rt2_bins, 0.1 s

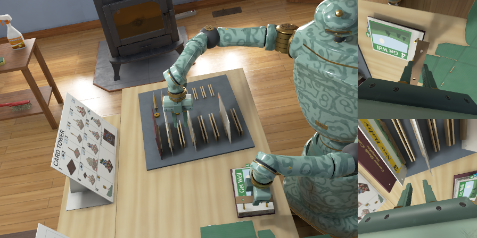R 617 -326 174, 16 11 -98, -76 64 -6, 28. L 647 100 127, 2 -23 -97, 60 78 -17, 25. Base. Camera 1203 674 1257, -37 -64 -67, -77 62 -16

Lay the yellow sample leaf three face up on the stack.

0 131 112 129 123 135 136 190 130 132 123 139 129 128 255 128 128 128
